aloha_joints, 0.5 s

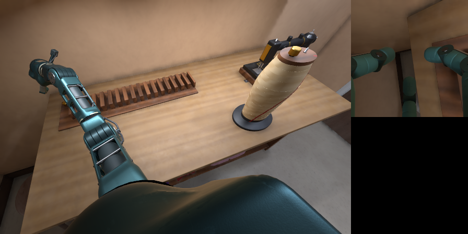R joints -4 58 59 36 -37 148, 831 127 171, 65 30 -69, -63 -29 -72, 43, tips 0 -29 152, 26 15 152, -26 15 152. Torso joints 507. Base. Head -36 54. Camera 89 -43 593, 48 -35 -81, -59 -81 0
[-0.066, 1.015, 1.033, 0.631, -0.652, 2.591, 0.29, 0.000, -0.029, 0.152, 0.026, 0.015, 0.152, -0.026, 0.015, 0.152, 0.507, 0.000, 0.000, 0.000, -0.628, 0.941]

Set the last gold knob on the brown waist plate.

[-0.066, 1.025, 1.037, 0.620, -0.663, 2.604, 0.29, 0.000, -0.029, 0.152, 0.026, 0.015, 0.152, -0.026, 0.015, 0.152, 0.452, 0.000, 0.000, 0.000, -0.627, 0.941]
